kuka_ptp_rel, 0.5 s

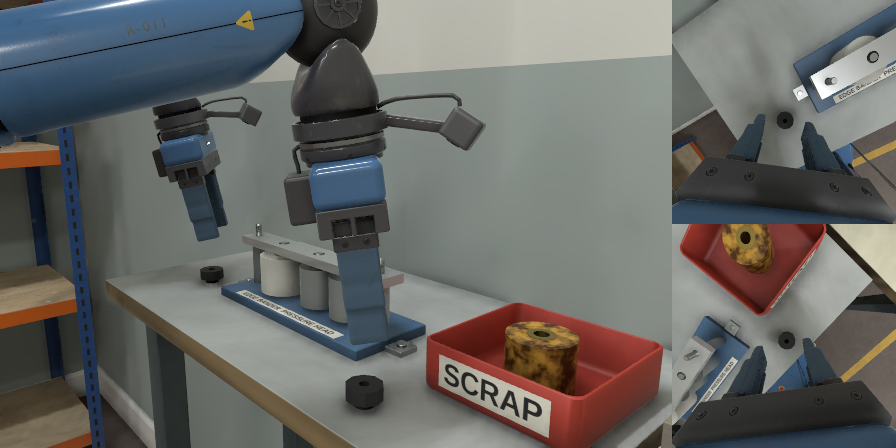R joints 31 -11 113 0 -94 -164, 353 -382 81, 11 -8 -99, -73 -68 -3, 52. L joints -31 7 93 0 -88 164, 462 -12 81, 18 -11 -98, -72 -69 -6, 52. Torso joints 791. Base. Camera 30 -657 239, 71 67 -21, 69 -73 -1

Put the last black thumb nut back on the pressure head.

R: PTP_REL {A1 0.22, A2 3.34, A3 -10.15, A4 0.26, A5 0.64, A6 -0.86}
L: PTP_REL {A1 -0.02, A2 5.71, A3 -14.20, A4 -0.06, A5 -1.08, A6 0.78}
